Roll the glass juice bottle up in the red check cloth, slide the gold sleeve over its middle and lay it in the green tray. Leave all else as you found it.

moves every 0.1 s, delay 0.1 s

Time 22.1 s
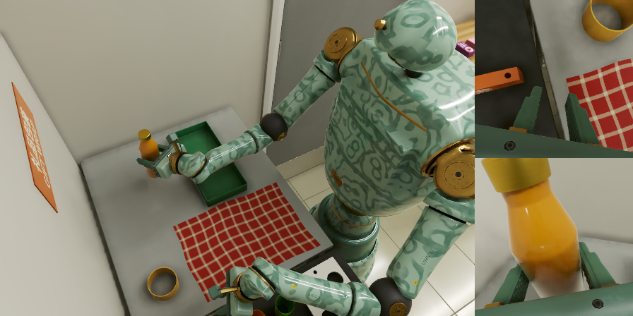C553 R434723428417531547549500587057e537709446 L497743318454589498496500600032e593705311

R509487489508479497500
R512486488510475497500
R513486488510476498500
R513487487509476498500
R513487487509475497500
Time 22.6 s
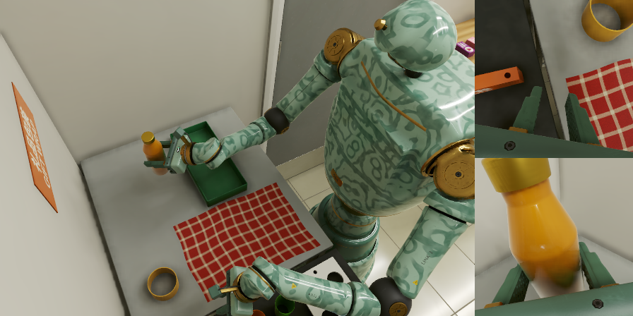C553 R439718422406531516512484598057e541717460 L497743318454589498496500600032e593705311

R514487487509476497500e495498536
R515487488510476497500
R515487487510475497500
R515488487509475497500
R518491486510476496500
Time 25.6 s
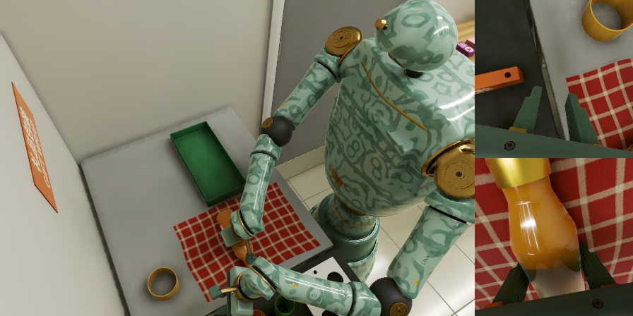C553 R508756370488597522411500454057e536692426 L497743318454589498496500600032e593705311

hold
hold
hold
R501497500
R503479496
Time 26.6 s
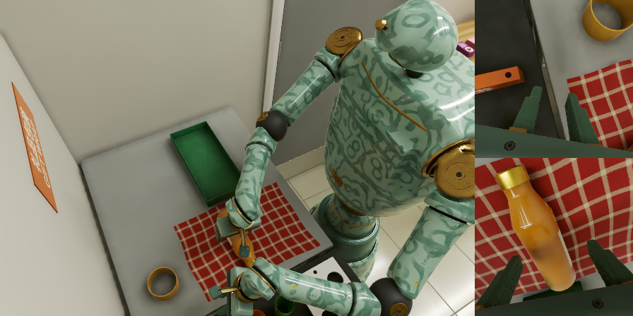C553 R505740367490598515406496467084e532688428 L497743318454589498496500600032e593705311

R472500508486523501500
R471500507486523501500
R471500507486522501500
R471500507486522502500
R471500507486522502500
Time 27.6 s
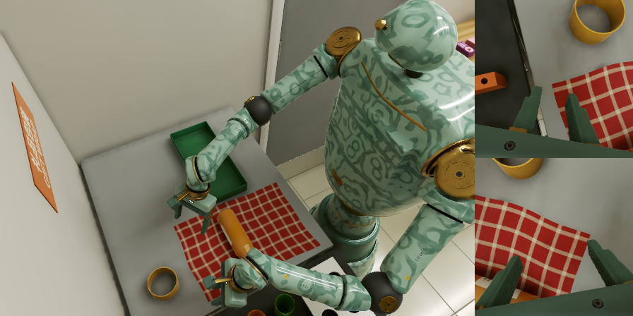C553 R472741375480595474416497554084e523693449 L492745326454589498496500600032e589705315

R483514497496507501500 L490502517
R495504498 L498500506
hold
hold
R498510500500500500460 L498509499
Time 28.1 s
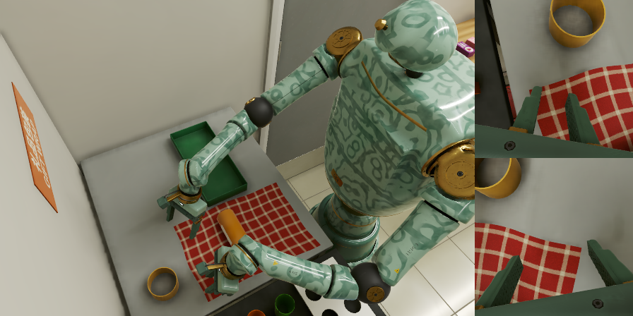C553 R465746374477593471421500561084e523693446 L489746332454589498496500600032e584706321

R496520500500500500460 L495519499
R496522499500500500465 L495520500
R496518499 L497516500
R498513500 L499512500
R500508500 L500509500
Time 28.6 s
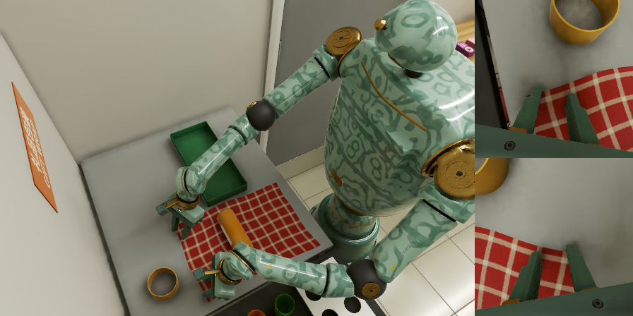C553 R463756374477593471421500562032e525692442 L486755332454589498496500600032e583707323

R501504500
hold
L500503500500500499500
hold
hold
R506503496500499500490 L500502507500500500490
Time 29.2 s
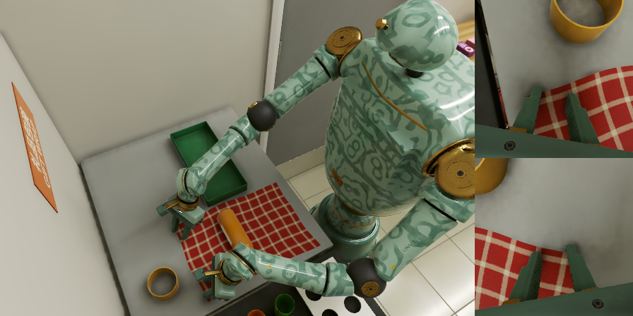C553 R463756374477593471421500562032e525692441 L486756332454589498496500600032e583707324

R511502492500500500490 L500502513500500500490
R509501495500500499490 L500501511500500499490
R504501499500500499490 L500501504500500499490
R501501500501500500490 L500501501501500500490
R501501500501500500494 L501501500501500500494
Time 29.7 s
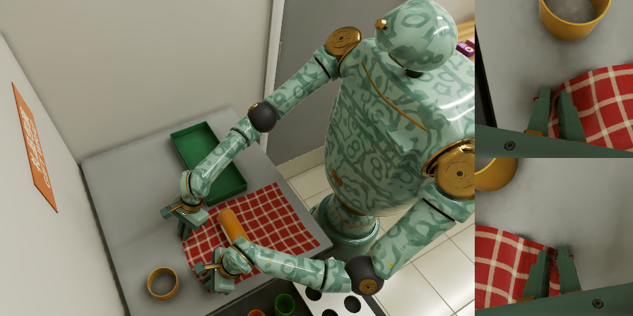C553 R466756372477593470421500561011e526694441 L486756336454589498496501600011e583707326

R501501500500500500495 L501501500500500500495
hold
R501501500500500500495
hold
hold
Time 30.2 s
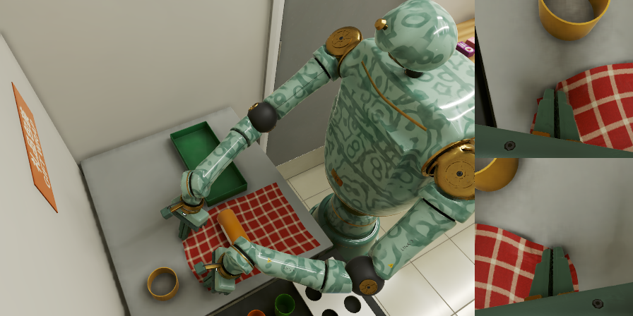C553 R466756372477593471421500561002e526694442 L486756336454589498496500600003e583708325

R504486502 L504486502
R510470505 L509470505
R517462510e493506527 L516462508500500500495
R524460513e493506529 L522460511
R530461516 L528461514
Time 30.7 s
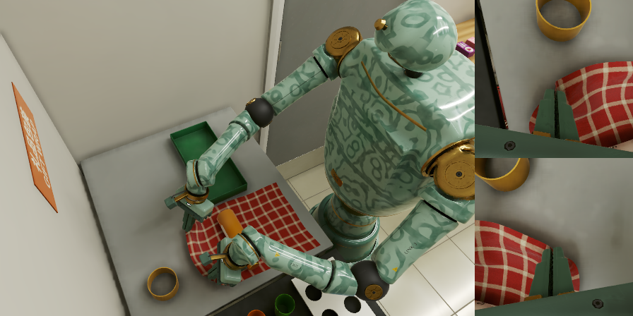C553 R471744374476593470421499561002e524696449 L491743338454589498496500600002e585708323

R535466518 L534466517
R540475521 L540476520
R546486524 L545486523
R546498524 L545498522
R542508522 L541508520
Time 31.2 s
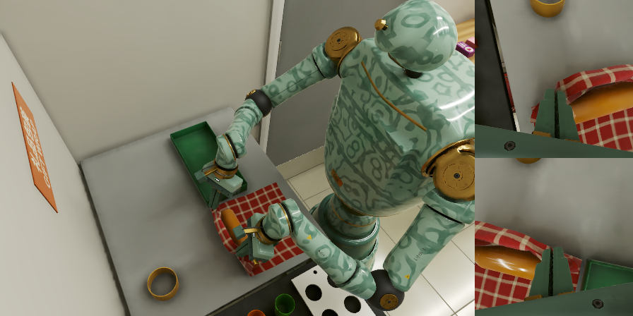C553 R493730385476592470421499561002e525702466 L512730349453588498496500600002e594711318

R535517518 L535516518
R529522515 L529521515
R522523511 L521523511
R516522508 L515522508
R509514505 L508514504
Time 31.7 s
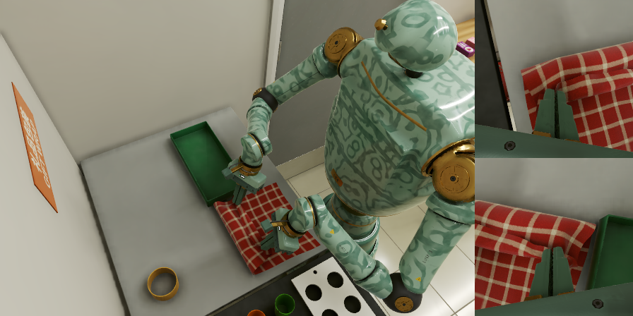C553 R509741394477593471421500561002e532710477 L528740357454589498496500600002e606717319

R503504502
R500500500
hold
hold
L501500501
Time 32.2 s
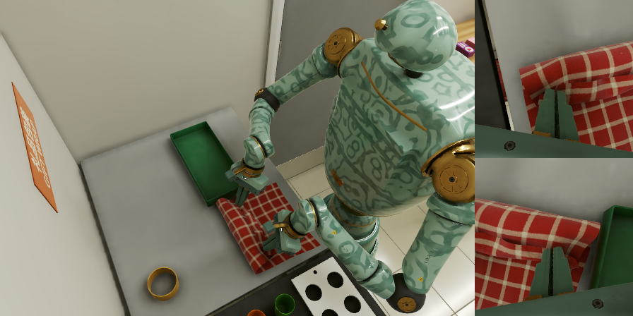C553 R510743394477593471421500561002e534712479 L529743358454589498496500600002e609718319

hold
hold
R500500500500500500540 L500500500500500500540
hold
R501499500
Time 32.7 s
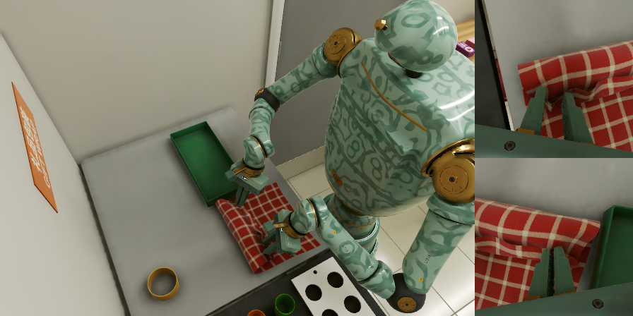C553 R510743394477593471421500561019e534711479 L529743358454589498496500600037e609718319

R501499500
hold
hold
R501488501 L502487501
R504468501500499500500 L505466502
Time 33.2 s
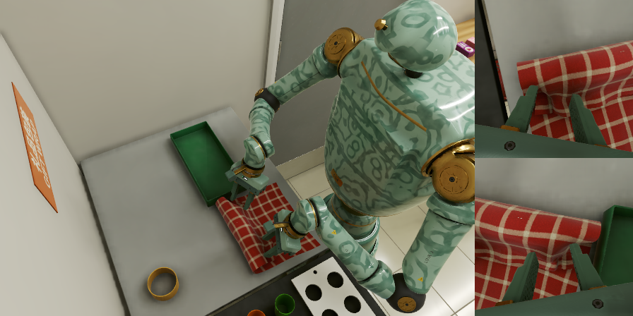C553 R510742394477593471421500561042e534711479 L529742358454589498496500600042e609718319

R503464496501493500500 L495461499500501502500
R498476486502484500500 L476471491500501506500
R494490479502477499500 L460486484500502508500
R493498477502475499500e496495480 L453497481501503510500
R493501477502475500500 L451502480501503512500
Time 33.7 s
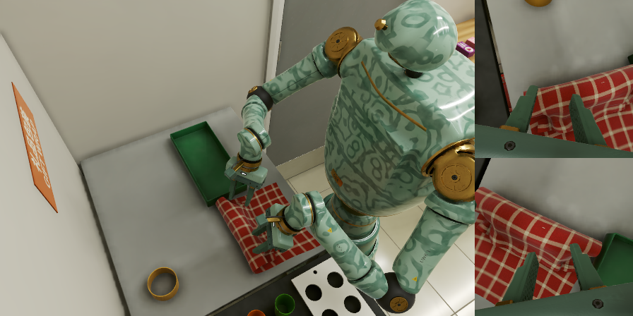C553 R509730388486594468407499538042e527705474 L517728354446584500499500600042e601714318

R493502477502475500500 L451503480500503512500
R492502477502474500500 L462502484500502509500
R492503477502474500500 L481501492500501505500
R493502478502475500500 L496499498
R493501478502475501500
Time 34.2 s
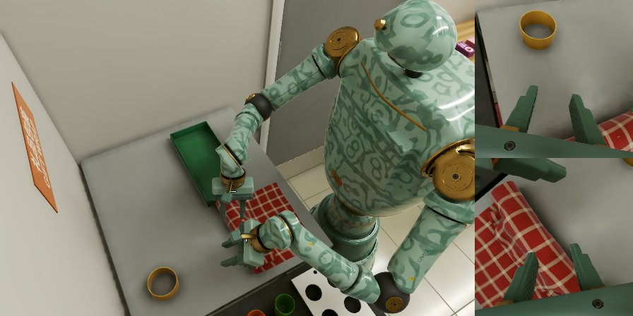C553 R505732375503595469401500490042e525700460 L499730346435576502503499600042e597712317

R493506480502476501500
R493515482502479500500
R495516487501485500500
R498508495500493501500
hold
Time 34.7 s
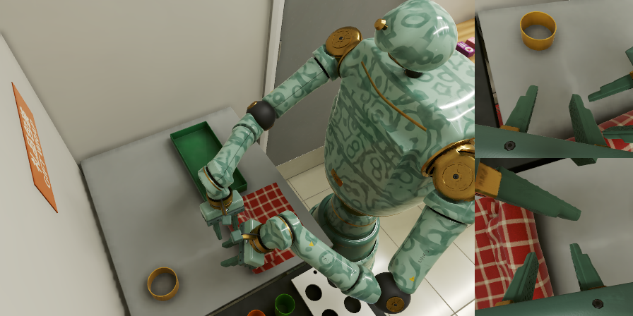C553 R501737366514596475411501454042e525694444 L499730346434575502502499600042e597712317

hold
hold
hold
R503511501500498500500 L484505494500499503540
R507520503500497500500 L467509488500499507540
R512516506500498500500 L461511486500499508540
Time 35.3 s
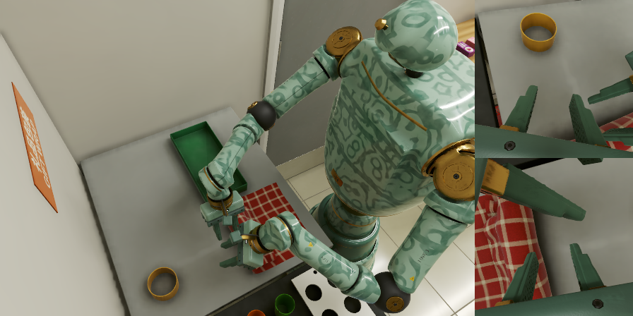C553 R502739366513596475412500453042e526695444 L496731345433574502502499600056e596712318

R516506508500499500500 L462510486499499508528
R520501511500499500500e505514514 L463509487499499509500
R523500513 L463510487500499509500
R524499514 L462510486500499509500
R524500514 L465509487499499508500
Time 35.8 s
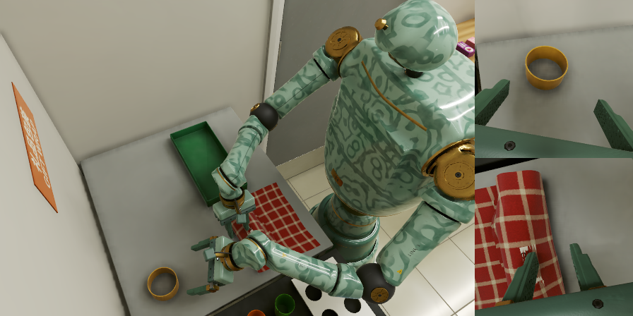C553 R511743371514596475413500451042e529703451 L475737337423564500500500600110e588709322

R524502513 L479505492499499505500
R523503513
R523504513 L500499500500500501500
R524503513
R523499513
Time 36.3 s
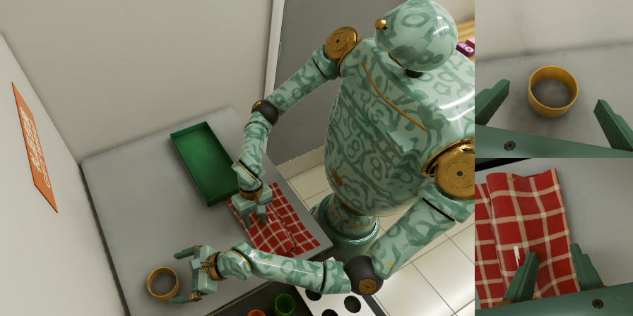C553 R524744378514596475413500451042e531708461 L465740333418558499499500600110e582707326

R522496513e504506512
R523496513
R523498513
R523499513
R523503513
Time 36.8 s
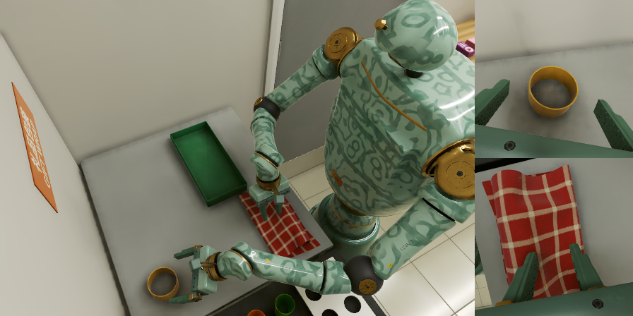C553 R536743385514596475413499451041e533711468 L465740333418557499499500600110e582707326

R520506512
R515506510
R506495504
R495484498e492492494
R477484487e490490486
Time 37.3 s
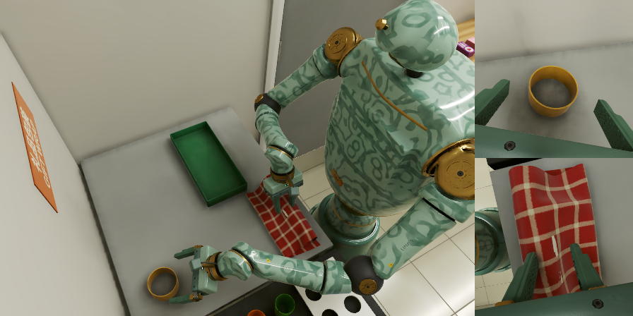C553 R545741390514596475413501451042e533711472 L466740333418558499499500600110e582707326

R462492478e491490480
R455499474e494491476
R457500475e495491476
R473499485e497494485
hold
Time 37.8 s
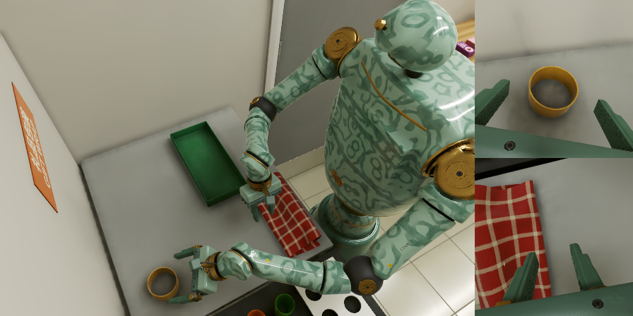C553 R526737379515596476413501450042e528706461 L465740333418558499499500600110e582707326

hold
R500500500
hold
hold
hold
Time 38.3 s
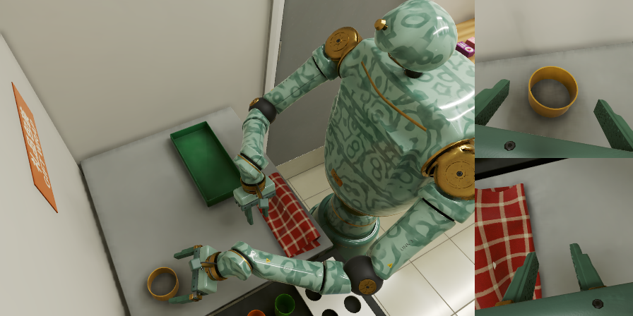C553 R524737378514596475413500451042e528705460 L465740333418558499499500600110e582707326

hold
hold
R519500510498501499540
R538500519496502498540
R545500523495502497540
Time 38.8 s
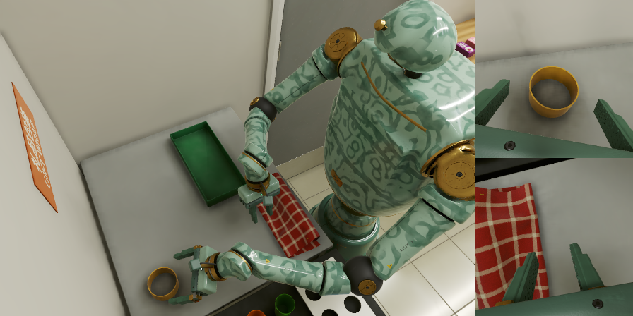C553 R529737381515595473412500452056e529706462 L465740333418558499499500600110e582707326

R546500523495502497513e517517529
R544501522495502497500e520517527
R542501520495501497500e518514525
R526500513e510508514
R509500505500500499500
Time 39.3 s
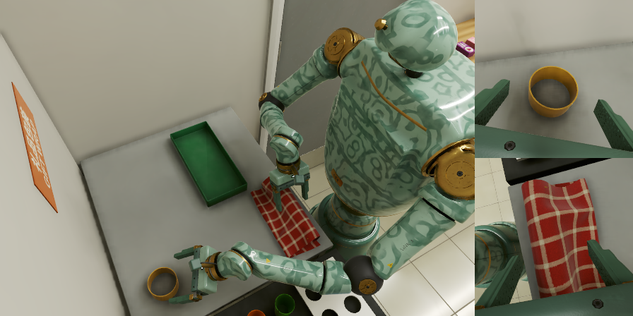C553 R552738393518591464411499455084e537715478 L465740333418558499499500600110e582707326

R501500500
R500500500500500499500
hold
hold
R500514500
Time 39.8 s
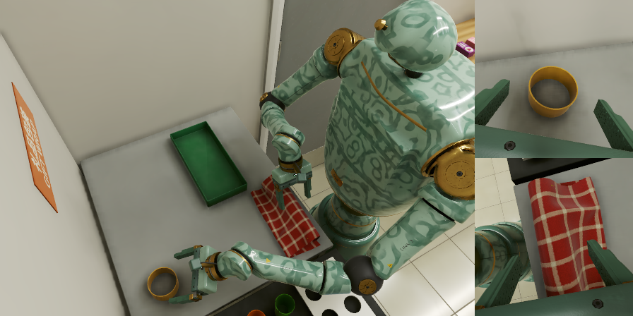C553 R553738393519591464411500455084e538716479 L465740333418557499499500600110e582707326

R500528499
R500532500
R499530500
R499524500e516508504
R500517500
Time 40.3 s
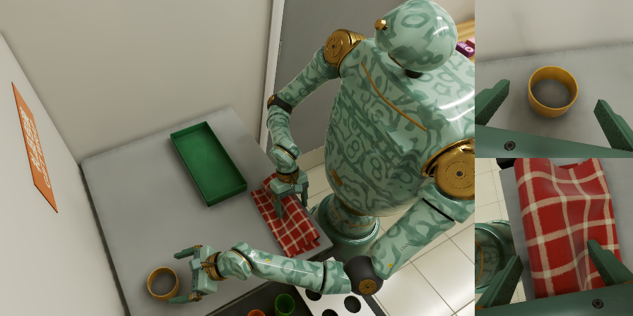C553 R553752393519591464411500455084e546720482 L465740333418558499499500600110e582707326

R501509500
hold
hold
hold
R500499501500500500460
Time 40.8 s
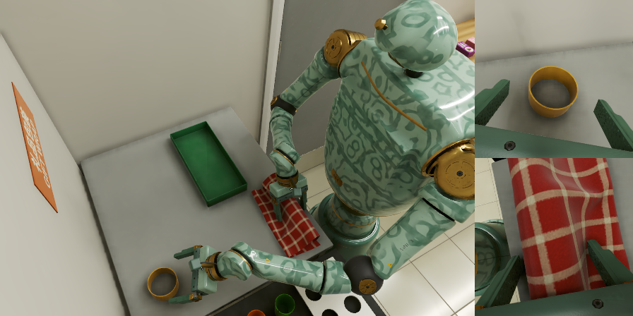C553 R553756393519591464411500455084e549722483 L465740333418558499499500600110e582707326

R500499501500500500460
R500500500500500500460
R500500500500500500490
R500500500500500500490
R500500500500500500490
hold
R498497498
R494493496
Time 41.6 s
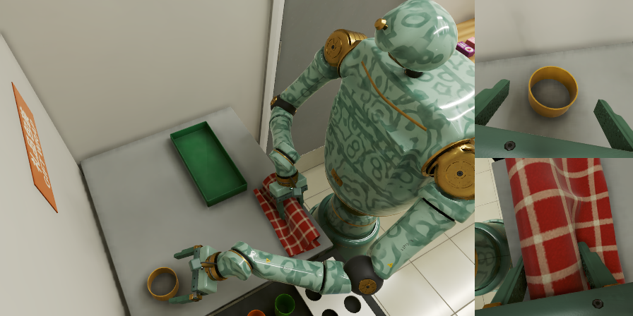C553 R553756393519591464411500455059e549722483 L465740333418558499499500600110e582707326

R488493493
R483495489
R480496487
R479497488
R479497488
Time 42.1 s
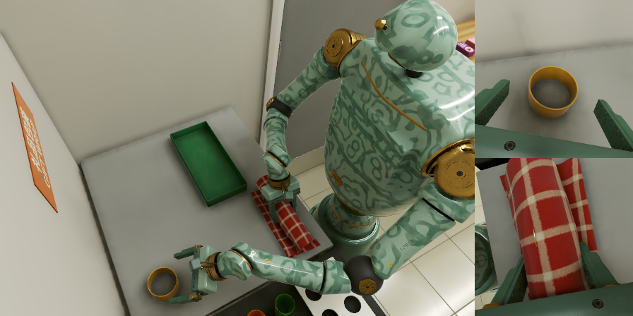C553 R545754388519591464411501455059e544720478 L465740333418558499499500600110e582707326

R478498488e494497485
R479498487
R479498487
R479498488
R480498488
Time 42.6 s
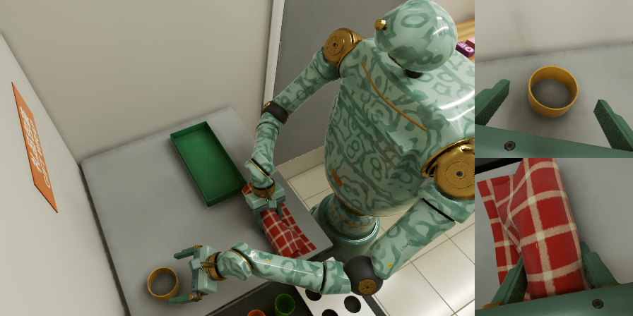C553 R533754381519591464411501455059e540717470 L465740333418558499499500600110e582707326

R479497487
R479498487
R483500491
R490504494
R495505498
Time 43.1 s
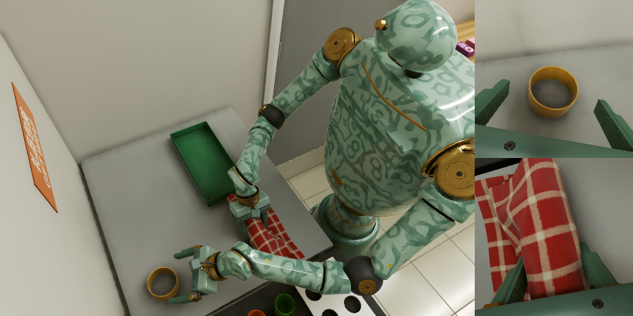C553 R522754374519591464411501455059e536713461 L465740333418558499499500600110e582707326

hold
hold
hold
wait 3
R500497500 L502497499500499500500
R501482500 L508487491501494498500
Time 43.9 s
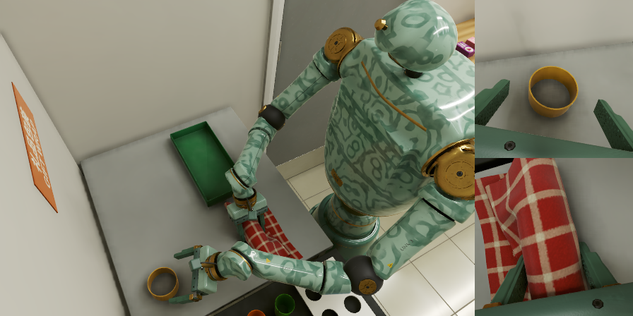C553 R521755373519591463411500455059e536713461 L465740333418558499499500600110e582707326

R502466500 L515475481501490495500
R503458501 L519470477501488494500e505496489
R504457502 L519470477501487494500
R509458504501500498500e486486499 L519469477501486495500
R516461508502500496500 L519469477501486494500
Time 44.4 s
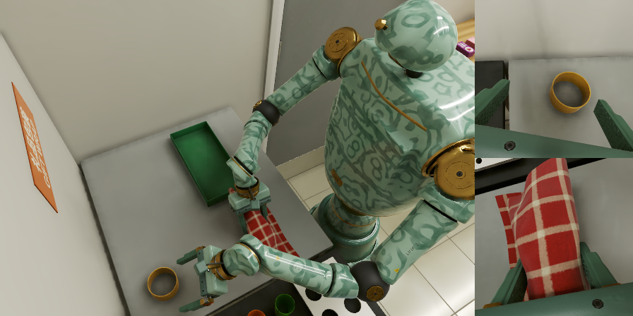C553 R522739374518591464411500455059e530708461 L473728324424564486481499598110e584706322

R524465512503500493500 L520469477501487494500
R530468516504500491500 L518470479501488495500
R533470518505499490500 L512482487500492497500
R534472519505499490500
R535472519505500490500 L501499500500499499500
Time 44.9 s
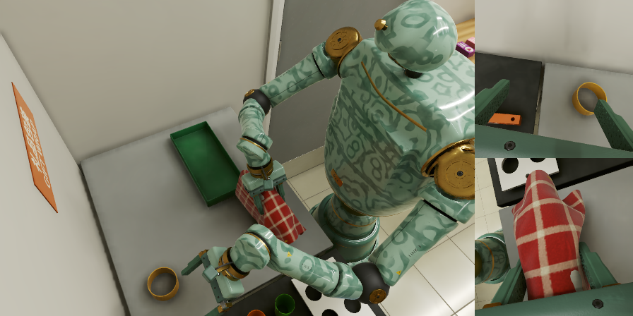C553 R535721381529591470412514455059e522699464 L482714313435570472460500592110e583704320

R535472518505500490500e491485505 L500499500
R535472518505500490500
R535472518504500490500
R535471519504500490500
R532473518505500490500 L501499501
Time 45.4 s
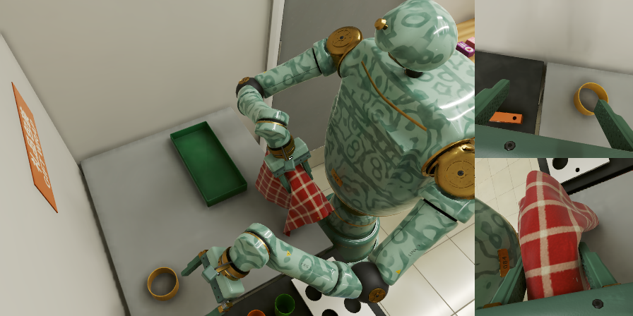C553 R554707391545586477415533458059e517690468 L482713313436571471460500591110e583704320

R520483511
R507493503501499497500
R501497500
hold
hold
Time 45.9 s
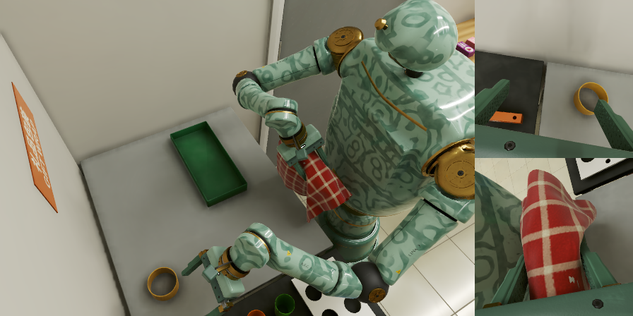C553 R563700396553583482419543459059e515685468 L482713313436571471460500591110e583704321

hold
hold
L500499500
hold
hold
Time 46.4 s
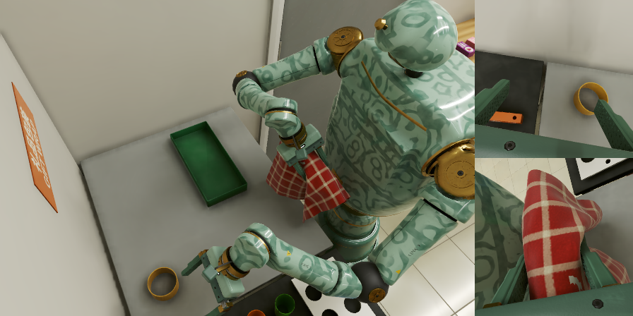C553 R563700396553583482419543459059e515685468 L482713313436571471460500591110e583704321

hold
hold
hold
hold
hold
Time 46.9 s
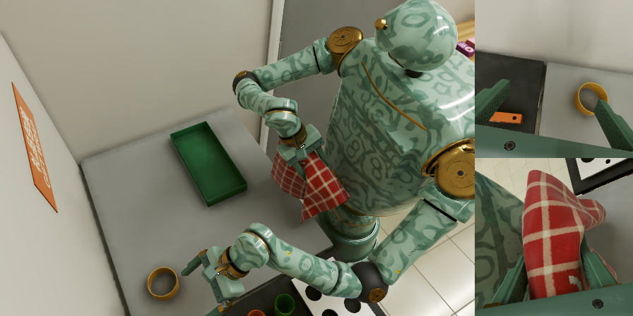C553 R563700396553583482419543459059e515685468 L482713313436571471460500591110e583704321

hold
hold
hold
hold
hold
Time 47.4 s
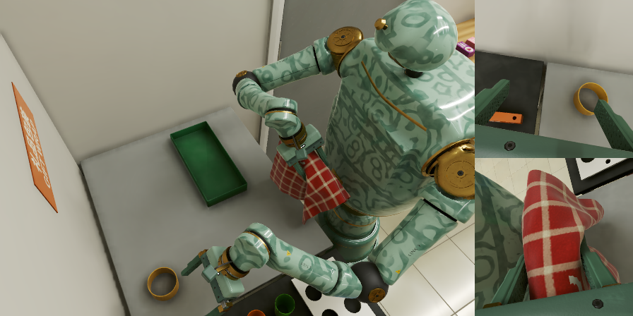C553 R563700396553583482419543459059e515685468 L482713313436571471460500591110e583704321

hold
hold
hold
hold
hold
